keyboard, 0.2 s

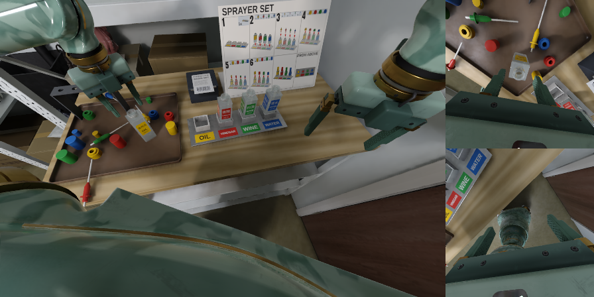R 243 255 177, 0 100 -1, 95 0 -31, 110. L -274 309 319, 0 100 0, 74 0 67, 58. Base. Head 18 60. Camera 457, 0 87 50, 100 0 0

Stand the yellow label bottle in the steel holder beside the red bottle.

L> f9 s2
